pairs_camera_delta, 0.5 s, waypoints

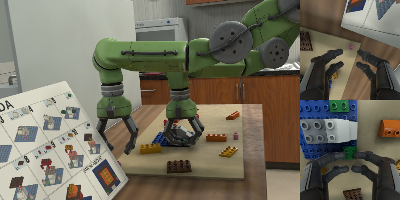R 107 140 1013, 10 97 22, 96 -4 -26, 17, tips 18 -16 130, 18 17 130, -18 10 129, -18 -11 129. L -87 132 891, 8 98 20, -100 7 5, 34, tips 18 25 147, 18 -25 147, -18 -25 146, -18 24 147. Base. Camera 366, -8 -98 -20

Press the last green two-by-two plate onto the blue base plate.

R: position x=+0 y=-3 z=+0 rotation rx=-0.4 ry=+0.0 rz=+0.2 grip=-15 thumb thumb_x=+0 thumb_y=+3 thumb_z=+0 index index_x=+0 index_y=-6 index_z=-1 middle middle_x=+0 middle_y=-1 middle_z=+0 ring ring_x=+0 ring_y=+1 ring_z=+0 | L: position x=+0 y=+0 z=+0 rotation rx=-0.1 ry=+0.0 rz=+0.0 grip=-1 thumb thumb_x=+0 thumb_y=+0 thumb_z=+1 index index_x=+0 index_y=+0 index_z=+0 middle middle_x=+0 middle_y=+0 middle_z=+0 ring ring_x=+0 ring_y=+0 ring_z=+0 | base forward=+0 left=+0 turn_left=+0.0
